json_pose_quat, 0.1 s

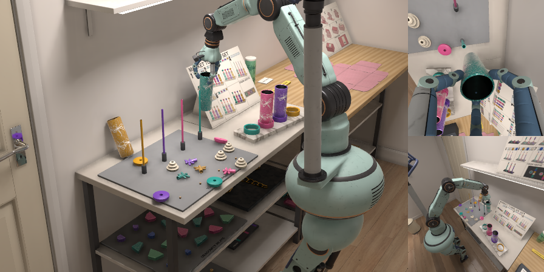R 595 -147 272, 19 -4 -98, 79 -59 18, 51, tips 0 -34 146, 30 18 146, -28 16 146. Base. Camera -680 1596 1057, 53 -72 -44, -80 -59 0
{"arm": {"position": [0.595, -0.147, 0.272], "rotation": [0.061, 0.889, 0.447, 0.078], "gripper": 0.051, "thumb": [0.000, -0.034, 0.146], "index": [0.030, 0.018, 0.146], "middle": [-0.028, 0.016, 0.146]}, "base": [0.000, 0.000, 0.000]}

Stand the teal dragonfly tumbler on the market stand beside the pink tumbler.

{"arm": {"position": [0.545, -0.186, 0.267], "rotation": [0.053, 0.912, 0.400, 0.068], "gripper": 0.037, "thumb": [0.000, -0.016, 0.140], "index": [0.007, 0.004, 0.137], "middle": [-0.007, 0.004, 0.137]}}
